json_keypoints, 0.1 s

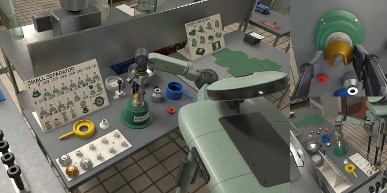R 669 195 183, 0 0 -100, 92 39 0, 56. Base. Camera -403 522 1130, 72 -25 -65, -26 -96 8
{"arm": {"points": [669.6, 195.0, 303.2, 634.3, 180.0, 183.3, 704.5, 210.0, 183.2]}, "base": [0.0, 0.0, 0.000]}

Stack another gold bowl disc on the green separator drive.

{"arm": {"points": [669.8, 195.5, 280.7, 635.7, 181.2, 160.8, 703.5, 210.1, 160.7]}, "base": [-0.1, 0.0, 0.000]}
